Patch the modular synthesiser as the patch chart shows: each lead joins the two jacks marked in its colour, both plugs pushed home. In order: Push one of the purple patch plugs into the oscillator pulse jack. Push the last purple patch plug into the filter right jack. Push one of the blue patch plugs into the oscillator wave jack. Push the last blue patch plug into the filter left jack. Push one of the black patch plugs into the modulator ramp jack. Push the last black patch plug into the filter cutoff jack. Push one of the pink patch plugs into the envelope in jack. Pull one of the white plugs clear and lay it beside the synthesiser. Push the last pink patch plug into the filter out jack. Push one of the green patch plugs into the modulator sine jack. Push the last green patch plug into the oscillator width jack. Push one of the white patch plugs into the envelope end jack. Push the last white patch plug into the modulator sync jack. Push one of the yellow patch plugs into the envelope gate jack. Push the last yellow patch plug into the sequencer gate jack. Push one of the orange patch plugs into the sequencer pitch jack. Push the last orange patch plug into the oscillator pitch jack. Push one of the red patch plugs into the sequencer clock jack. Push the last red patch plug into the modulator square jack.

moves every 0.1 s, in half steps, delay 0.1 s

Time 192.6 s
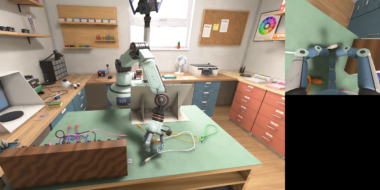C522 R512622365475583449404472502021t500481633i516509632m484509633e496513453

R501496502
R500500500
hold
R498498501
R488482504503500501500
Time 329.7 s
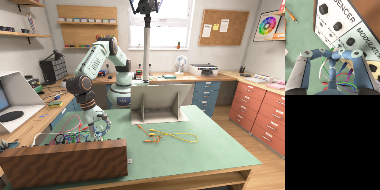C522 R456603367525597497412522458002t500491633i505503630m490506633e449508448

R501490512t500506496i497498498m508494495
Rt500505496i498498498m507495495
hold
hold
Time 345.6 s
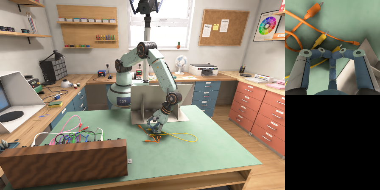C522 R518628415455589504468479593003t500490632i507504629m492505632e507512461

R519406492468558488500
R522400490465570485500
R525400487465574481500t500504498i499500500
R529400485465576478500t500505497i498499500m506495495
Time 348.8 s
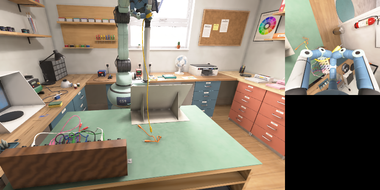C522 R503479394528578443439468427002t500491633i507504629m493506633e464458508

R397504516515518507500
R398510517515518507500t500506496i497499499
R402520520516518506500
R407530521518516505500
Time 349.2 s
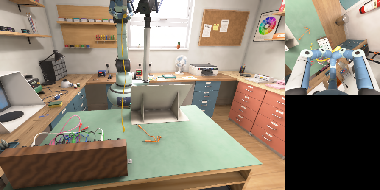C522 R480479397517584448431472433002t500491633i506504630m493506634e461458510

R416542519518516505500
R424550516518516502500
R433560515513514501500
R439568513506510498500
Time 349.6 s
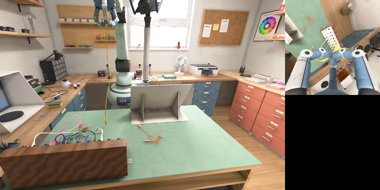C522 R461487401510590458424480439001t500491633i506504630m493506634e459458510

R442574511
R446582506501502497500
R453592499498502497500
R459598494496504498500
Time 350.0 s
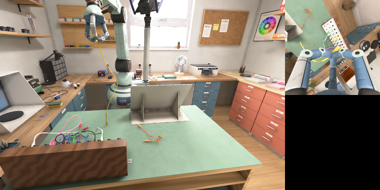C522 R448504403510591460421483442001t500491633i506504630m493506634e458457513

R463600492494506499500
R465598488493506500500
R466594487492506503500
R467588484493508505500
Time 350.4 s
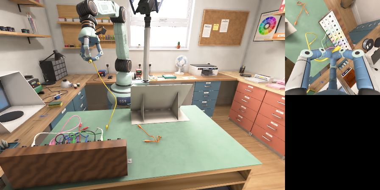C522 R440525401510589456418482445001t500491633i506504630m493506634e456457511

R464586483493508505500
R464582483495508503500
R468572486498506504500
R474556487
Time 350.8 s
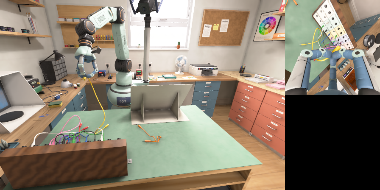C522 R432544397506587452416478450001t500491633i506504630m493506634e454459505

R485532493499502503500t500505497i498499499m507494495
Ri499499499m506494495
Rt500504497
Ri499499500
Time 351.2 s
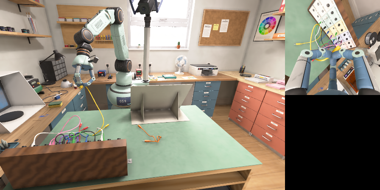C522 R429552396503587451416476452001t500491633i506504630m493506634e452461501

R499502498
R498514497502500499500
R493528493506500498500
R479542480511496502500
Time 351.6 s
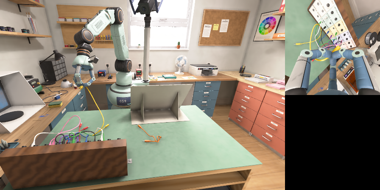C522 R428553395503588452416477452002t500491633i506503630m493506634e452461500

R464552466515492507500
R454558454515490511500
R446560447517488515500
R442560445516486516500
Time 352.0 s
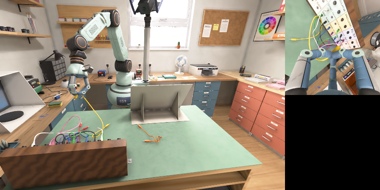C522 R421564389502592461419478445002t500491633i506503630m493506634e447468487

R441558443515486519500t500505497i498499499m507494495
R441556443514488520500t500506496i497499498m508494494
R443560442514488520500
R445562446512488521500
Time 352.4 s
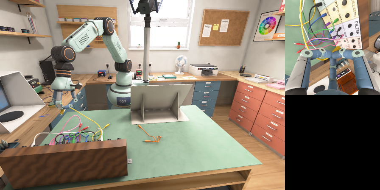C522 R408577377493596473428476435001t500491633i506503630m493506634e439482469

R449566448512488521500
R459568451511488519500
R470568460510490518500
R485554474505494511500
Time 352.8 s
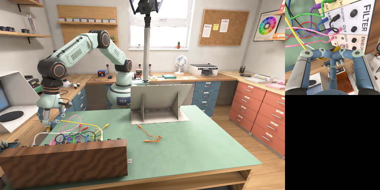C522 R397591366481596481438474426001t500491633i506504630m493506634e435501455

R494540485
R498520494i498499499m507494495
Rt500505497i499499499m506494495
hold
